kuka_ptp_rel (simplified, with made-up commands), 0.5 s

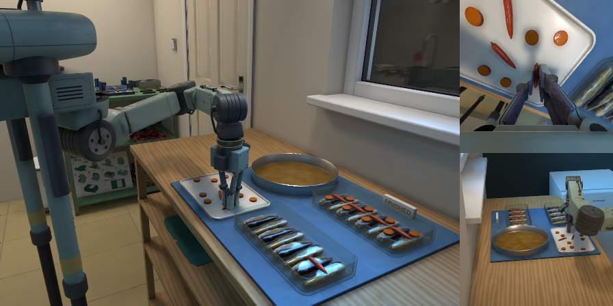R joints -15 97 78 127 -103 -95 53, 469 -282 30, 0 0 -100, 25 -97 0, 9. Torso joints 617. Base. Camera -75 -880 451, 63 70 -34, 74 -67 0

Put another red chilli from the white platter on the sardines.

PTP_REL {A1 0.68, A2 2.36, A3 -2.19, A4 -1.55, A5 -3.01, A6 -0.61, A7 -1.74}
GRIP(8.9)
